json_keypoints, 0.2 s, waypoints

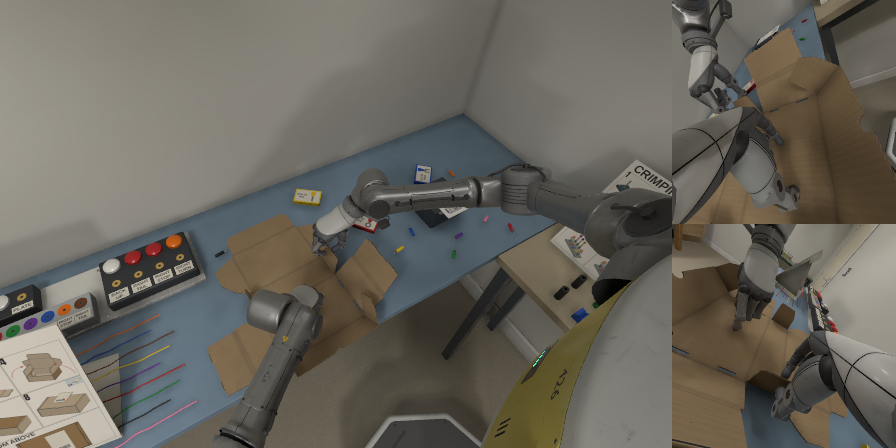R 621 -168 50, 4 8 -100, 42 90 8, 5, tips 17 35 122, 19 67 124, 7 47 80, -11 43 71. L 532 2 18, 0 6 -100, -18 98 5, 43, tips 12 -10 131, 16 -91 132, 6 -47 80, -11 -44 71. Base. Camera 224 261 927, 40 -46 -79, -74 -67 2
{"right": {"points": [616.3, -176.7, 169.7, 615.5, -179.0, 49.1, 626.1, -156.1, 51.2], "thumb": [17.1, 35.1, 122.2], "index": [18.8, 66.6, 123.8], "middle": [6.6, 46.7, 80.4], "ring": [-10.6, 43.5, 71.1]}, "left": {"points": [532.0, -4.5, 137.9, 526.2, 33.0, 19.8, 537.4, -28.6, 16.4], "thumb": [12.2, -10.4, 131.4], "index": [16.3, -91.2, 132.3], "middle": [6.5, -47.3, 79.9], "ring": [-11.0, -43.7, 71.4]}, "base": [0.0, 0.0, 0.000]}

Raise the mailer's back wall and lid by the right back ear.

{"right": {"points": [617.8, -177.2, 168.5, 618.0, -177.1, 48.1, 626.3, -159.0, 49.8], "thumb": [18.1, 40.1, 122.2], "index": [18.8, 61.6, 123.8], "middle": [6.5, 46.7, 80.5], "ring": [-10.6, 43.5, 70.6]}, "left": {"points": [531.7, -7.6, 120.1, 523.3, 39.8, 4.6, 536.0, -28.9, -3.1], "thumb": [12.3, -10.3, 131.4], "index": [16.5, -105.9, 132.4], "middle": [6.5, -46.5, 80.0], "ring": [-11.0, -43.7, 71.9]}, "base": [0.1, 0.0, 0.000]}
